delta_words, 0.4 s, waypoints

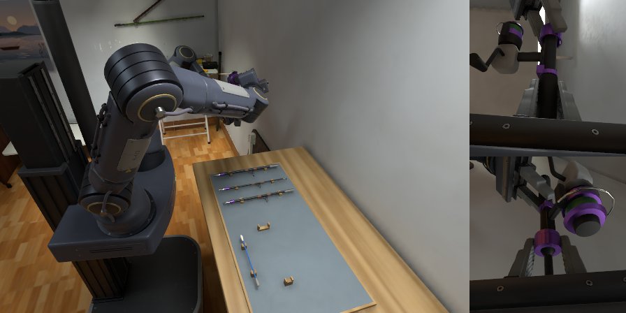R 66 301 824, 10 10 99, -40 -91 13, 34. L 34 329 911, 22 -85 -48, 94 6 33, 23. Base. Camera 636, 1 59 81, 100 -1 0

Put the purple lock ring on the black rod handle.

R left 2 down 2 away 4 tipnear 1 tipright 1 open 14 L up 1 near 1 tipaway 0 close 23 B500500500
